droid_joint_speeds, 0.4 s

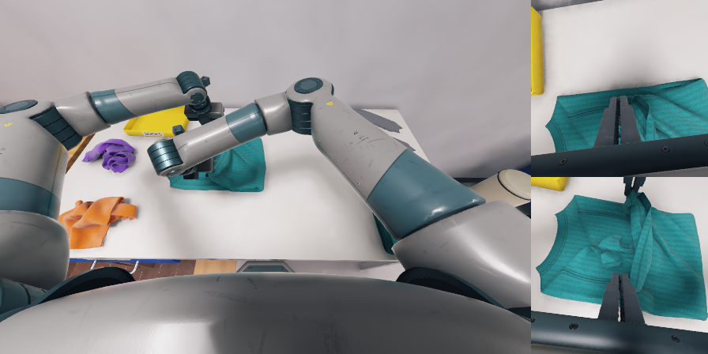R joints 83 -15 -103 96 -126 93 -65, 508 219 895, 50 -1 -87, 0 -100 1, 4. L joints 78 39 -88 98 63 -76 61, 711 218 894, 34 0 -94, 0 -100 0, 4. Torso joints 725. Base. Head 0 57. Camera 126 3 1436, 54 0 -84, 0 -100 0

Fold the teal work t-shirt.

[-0.11, -0.19, -0.08, -0.34, -0.06, -0.12, -0.07, 0.95, -0.11, 0.13, 0.00, -0.05, -0.06, 0.16, -0.13, 1.00, 0.000, 0.000, 0.000, 0.000, 0.00, 0.00]
